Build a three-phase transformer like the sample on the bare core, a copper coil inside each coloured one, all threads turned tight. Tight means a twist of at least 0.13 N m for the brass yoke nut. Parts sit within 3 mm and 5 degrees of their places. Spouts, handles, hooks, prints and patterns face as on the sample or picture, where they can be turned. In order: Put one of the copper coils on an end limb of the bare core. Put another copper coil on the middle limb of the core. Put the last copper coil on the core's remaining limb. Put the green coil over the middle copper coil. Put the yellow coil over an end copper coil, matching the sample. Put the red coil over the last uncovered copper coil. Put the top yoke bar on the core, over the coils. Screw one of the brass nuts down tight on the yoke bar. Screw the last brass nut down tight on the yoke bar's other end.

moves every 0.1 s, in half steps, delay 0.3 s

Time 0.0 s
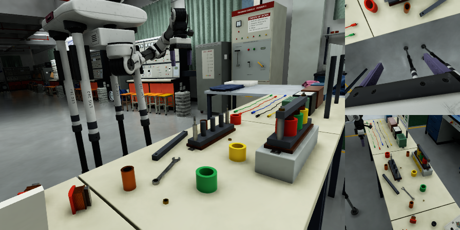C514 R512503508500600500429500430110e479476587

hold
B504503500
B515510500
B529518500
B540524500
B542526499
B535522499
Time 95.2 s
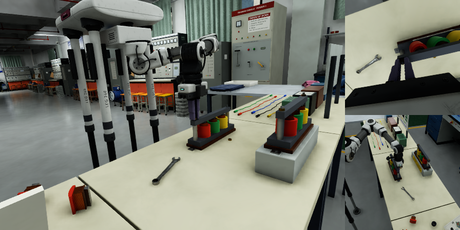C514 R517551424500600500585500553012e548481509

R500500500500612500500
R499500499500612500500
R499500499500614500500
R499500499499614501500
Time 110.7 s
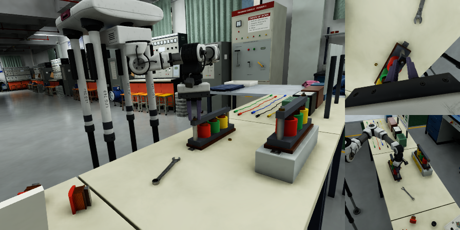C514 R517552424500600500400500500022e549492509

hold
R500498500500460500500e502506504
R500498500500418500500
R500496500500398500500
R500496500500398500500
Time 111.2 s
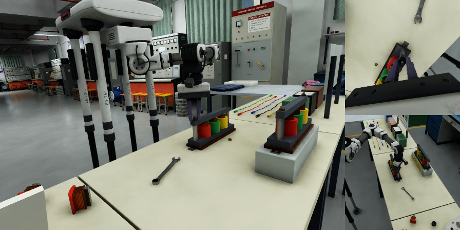C514 R517552424500600500400500499020e549492509

R500496500500396500500
R499498501500396500500
R500496500500396500500
R500496500500396500500
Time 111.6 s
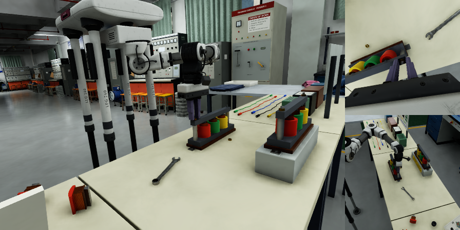C514 R517551424500600500425500434020e549491509

R500496500500396500500
R500496500500396500500
R500496500500396500500
R500496500500396500500
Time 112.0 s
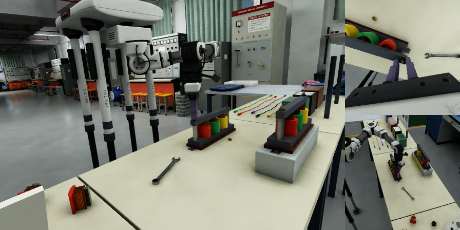C514 R517550424500600500499500400020e549488509

R500496500500396500500
R500496500500396500500
R500496500500396500500e499492501
R500498500500398500500
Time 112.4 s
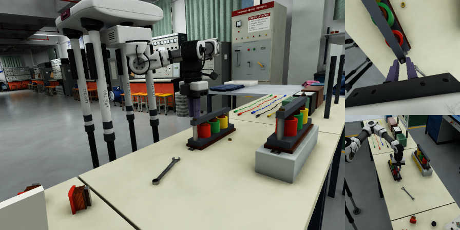C514 R517549424500600500567500426020e548484509

R500498500500398500500
R501494501500402500500
R513484504500434500500
R526478507500468500500
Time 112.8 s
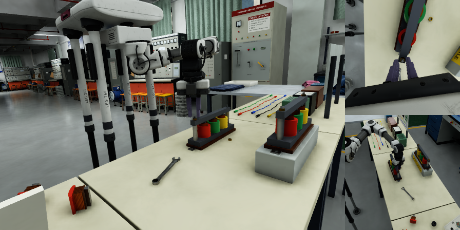C514 R517549424500600500599500489020e548482509

R542484513500476500500
R552498517500468500509
R559508518500462500500
R559514518500460500500
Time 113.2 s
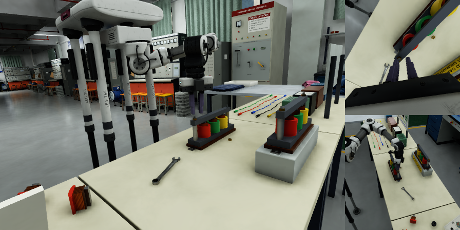C514 R522545425500600500597500524020e547478512

R556518518500460500500
R556520518499462499500
R556524518499462499500
R555528517500462500500
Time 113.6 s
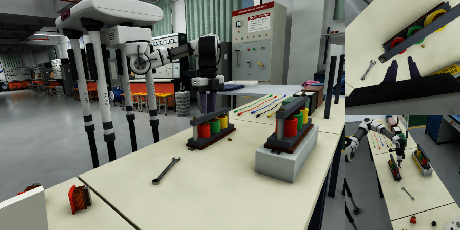C514 R534548429500600500586500550029e546479518

R552532514500460500500
R547536513501460499500
R542542513501460499500
R536548511500462500500
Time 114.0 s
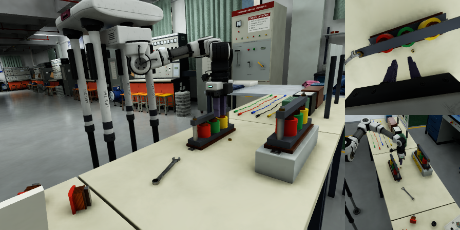C514 R545553432500600500569501572029e546482522

R527554508500462500500
R519554506500464500500
R510544504500478500500
R504530501
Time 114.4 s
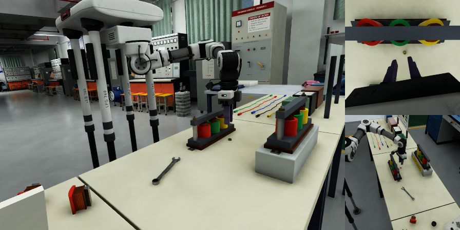C514 R553563434500600500546500589029e547486523

R500514500499498499500
hold
hold
hold
